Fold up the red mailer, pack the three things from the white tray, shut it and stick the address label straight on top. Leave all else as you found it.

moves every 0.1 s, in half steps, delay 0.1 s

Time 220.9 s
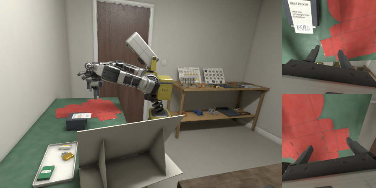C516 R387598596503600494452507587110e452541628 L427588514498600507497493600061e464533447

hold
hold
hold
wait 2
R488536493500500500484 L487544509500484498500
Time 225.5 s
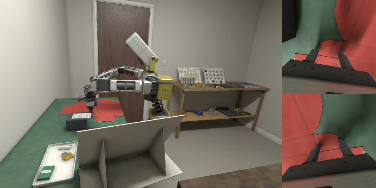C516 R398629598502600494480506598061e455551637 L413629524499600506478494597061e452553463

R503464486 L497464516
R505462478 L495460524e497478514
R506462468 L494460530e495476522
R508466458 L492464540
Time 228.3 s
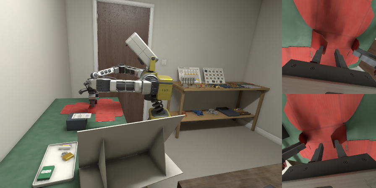C516 R405612579507594466481535592038e457548640 L412613545492594534480465592038e452551464

R563468582522500505506 L591468449476500495506
R574484577520500503500 L601486460478500495500
R584500569518500501504 L606500472482500495504
R591514559514500501500e569502554 L607514484486500495500e508478492
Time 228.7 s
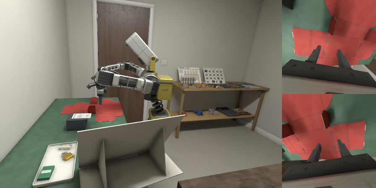C516 R418605596503598482480519596053e470542654 L431605535495598518479481596053e456541457

R595524552512500501503 L607522490488500495503e504480502
R597528548510500501500 L609526494490500495500
R592526544510500501500 L600526498490500497500
R557514525 L562516500
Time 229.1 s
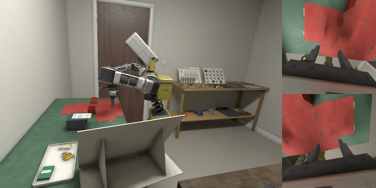C516 R439609608502600491480509597060e486545666 L455609532498600509478491597060e457537457

L520504499498500498500
R500502500
hold
hold
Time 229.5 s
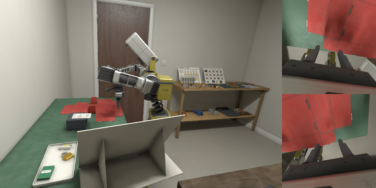C516 R446611611501600493480507598060e492548669 L463611532499600506478493597060e456537459

hold
R500544500 L502544502
R502584498500498500500 L504584506
R502580498e484512495 L502580506
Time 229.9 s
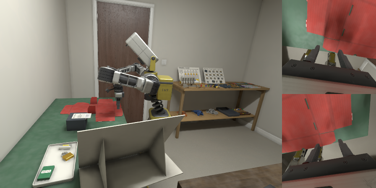C516 R446614611501600494480507598060e492548669 L463614532499600506478493597060e455539460

R502556498 L502556504
R502536498 L502536500
R502524498 L500524502e496506506
R502512492 L498512508e495500510
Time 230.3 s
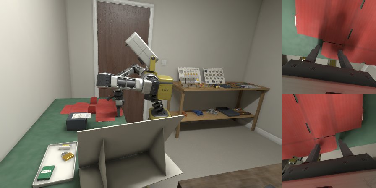C516 R446628611502600493479507598060e489551667 L463628533499600506478494597060e452547463

R503502486 L497504514
L497504514
R500500494 L497500512
R500492496 L497494510
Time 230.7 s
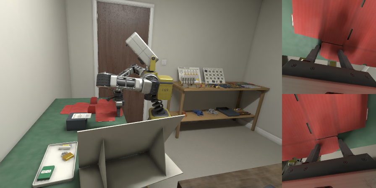C516 R447629609501600494479506598060e487551667 L463629534499600505478495598061e452547466

R500484494 L498484506
R503472490 L498470508
R505466484 L497464514
R505462476 L495462524
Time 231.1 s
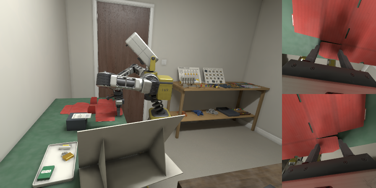C516 R447626609501600495479506598061e488550667 L463626535499600505478495597061e452545466

R508462468 L492462532
R510466461 L490464541
R511472453494498498488 L489470549508500502488
R511482447482498495500e488488493 L487478555518500503500
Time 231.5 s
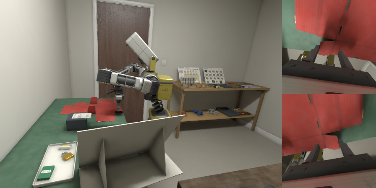C516 R448617604501600496479504598062e485547666 L462618540499600504478496598063e452541470

R511492447472500494473 L484492561530500506482
R511514451466500492500 L487512555536500508500
R509530456463498490490 L487532545536500506490e499532482
R508544464463500490500 L490546533534500506500e499544478
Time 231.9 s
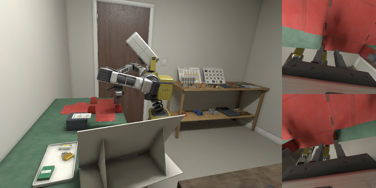C516 R450612593503598482479518596034e484545665 L460611551495598520479480596034e451541471

R506550472468500492500 L492552526528500506500
R506540470478500497500 L492536530522500505500
R508536472490500499500 L496536526512500503500
R505534480 L497534520
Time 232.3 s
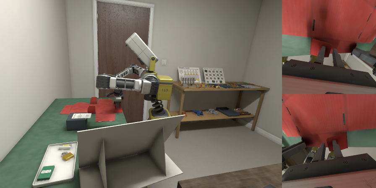C516 R452621586509592461481540589025e485552666 L458621558491592539480460589025e451550468

R501526490498500500500 L497526510
R500514496 L498514504
hold
hold
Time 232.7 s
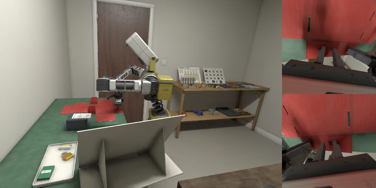C516 R452625583509591459481542589025e483553665 L457625560491591541480458589025e450554470

hold
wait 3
R500498500500500500505 L500500500500500500505
R495456512504500500500 L499458488494500500500
R486412531512500503509e521464509 L500412468486500497509e513426483
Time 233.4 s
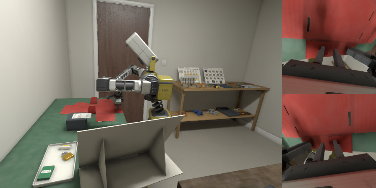C516 R452624584509591460481541589030e483553665 L458624560491591540480459589030e450554470

R471400548522500505500 L493398442478500495500e522414467
R452418565528500506508 L485418417472500494508e529432454
R433452580528500506500 L472454400474502494500e532464440
R423486588524500503507 L467486388476502493507e534488432
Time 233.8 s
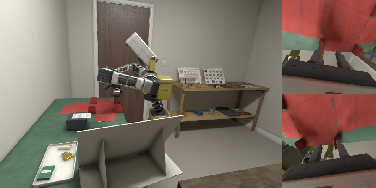C516 R444605596505597475479525595046e486545665 L455605546494597525479475594046e454539463

R419512589520500503500 L465512384480500495500e539502424
R417528589516500503507 L463528384484500497507
R419534589514500503500 L463534384486500497500
R425534584514498503500 L466532394486500497500
